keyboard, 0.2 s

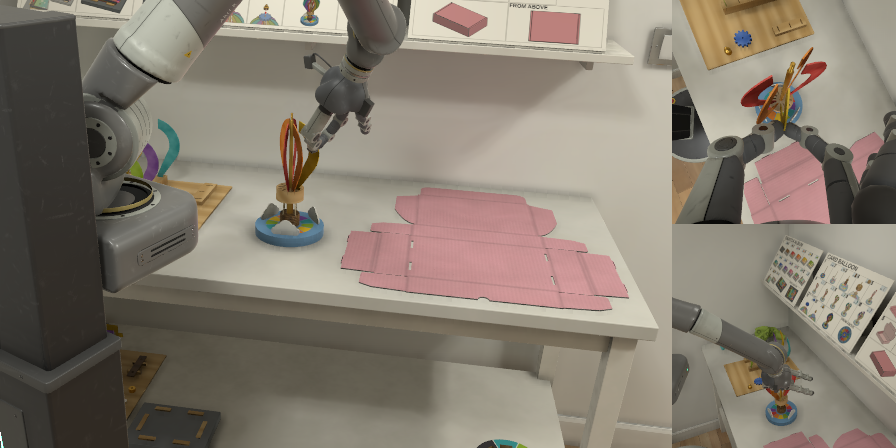R -16 441 1389, -35 88 32, 57 -7 82, 0, tips 0 -11 174, 30 124 156, 0 9 175, -30 126 156. Base. Camera 666, 2 41 91, 100 -5 0

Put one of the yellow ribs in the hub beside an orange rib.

> f3 i1 j1
